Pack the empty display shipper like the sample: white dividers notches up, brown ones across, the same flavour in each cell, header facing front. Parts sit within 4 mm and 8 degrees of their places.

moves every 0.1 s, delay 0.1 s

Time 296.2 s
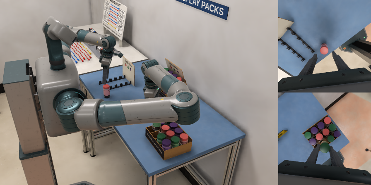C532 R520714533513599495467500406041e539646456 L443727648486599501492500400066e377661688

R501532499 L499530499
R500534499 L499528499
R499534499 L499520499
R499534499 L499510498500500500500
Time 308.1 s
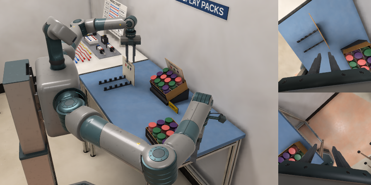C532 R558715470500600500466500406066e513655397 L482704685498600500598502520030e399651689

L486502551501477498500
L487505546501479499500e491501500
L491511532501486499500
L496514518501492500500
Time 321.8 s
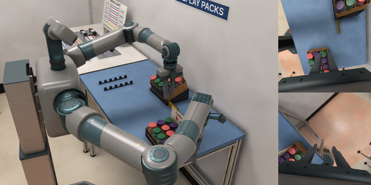C532 R558715469500600500466500406066e513655397 L536703566500600500591500542024e484636634

hold
hold
hold
hold
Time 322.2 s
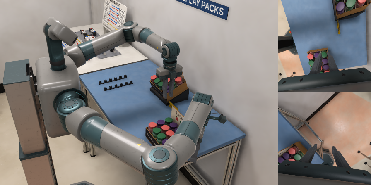C532 R558715469500600500466500406066e513655397 L536703566500600500591500542024e484636634

hold
hold
hold
hold
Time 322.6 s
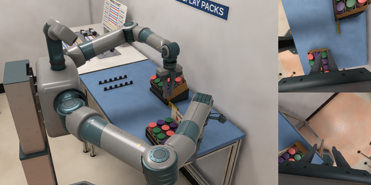C532 R558715469500600500466500406066e513655397 L536703566500600500591500542024e484636634

done
